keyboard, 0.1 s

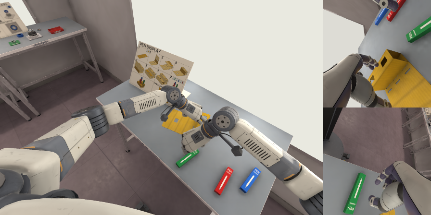R 125 589 279, 2 97 23, -91 11 -40, 17, tips 15 25 124, 15 69 125, 7 44 74, -10 41 66, -22 39 60. L 164 614 456, 24 91 35, -85 1 53, 89, tips 15 5 124, 24 -98 125, 7 -99 126, -10 -40 66, -21 -39 60. Camera 1558, 0 75 66, 100 0 0

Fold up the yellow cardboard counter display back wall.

R> d1 r1 s1 k2 e8 j4 x1 L> d10 r1 s4 q1
